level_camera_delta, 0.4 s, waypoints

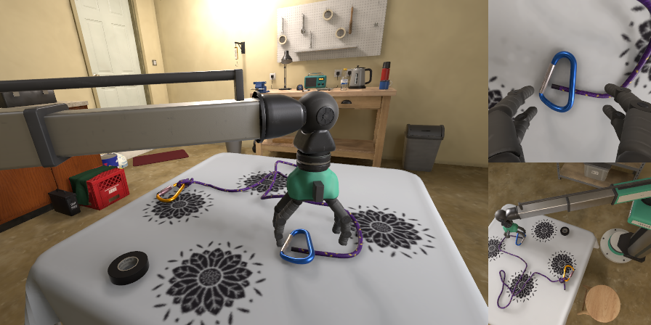R 119 311 414, 0 100 0, 100 0 -3, 105, tips 18 -60 147, 18 60 147, -18 61 147, -18 -61 147. Camera 1072, -2 34 94, 100 5 0

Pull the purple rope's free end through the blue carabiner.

R490500503500469500473t500510500i500481500m500482500r500518500
